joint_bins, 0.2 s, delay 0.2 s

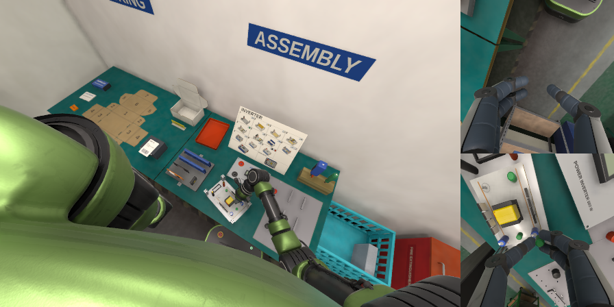R joints -37 1 83 38 -96 73, 330 47 98, 0 -1 -100, 81 -59 1, 3, tips 0 -10 146, 12 11 147, -12 9 147. L joints 75 10 81 -37 -108 -68, 125 635 150, 0 0 -100, -97 -23 0, 29, tips 0 24 145, 12 -22 146, -12 -22 146. Torso joints 810. Base. Camera 93 26 1015, 45 17 -87, 36 -93 0

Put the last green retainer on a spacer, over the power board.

111 145 104 128 138 128 0 128 128 128 128 128 128 128 128 128 128 128 128 128 128 128 60 128 128 128 128 128 128 128 128 128 128 128 128 128
